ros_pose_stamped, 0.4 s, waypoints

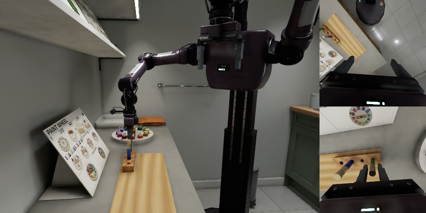R 417 -409 113, 1 1 -100, -75 -67 -1, 29. L 491 82 486, 0 0 -100, 0 100 0, 110. Base. Camera 1091 334 470, -77 -62 -18, -63 78 1
right_pose: {position: {x: 0.4167, y: -0.4092, z: 0.1135}, orientation: {x: -0.913, y: 0.408, z: -0.001, w: 0.005}}
right_gripper: {position: 0.0293}
left_pose: {position: {x: 0.4908, y: 0.0823, z: 0.4858}, orientation: {x: 0.000, y: -1.000, z: -0.001, w: 0.001}}
left_gripper: {position: 0.1100}
base: {forward: 0.0000, left: 0.0000, turn_left: 0.000}

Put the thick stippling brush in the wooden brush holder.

right_pose: {position: {x: 0.4175, y: -0.4093, z: 0.0866}, orientation: {x: -0.913, y: 0.408, z: 0.000, w: 0.001}}
left_pose: {position: {x: 0.4903, y: 0.0821, z: 0.4860}, orientation: {x: 0.000, y: -1.000, z: 0.000, w: 0.000}}
base: {forward: 0.0001, left: 0.0001, turn_left: 0.000}
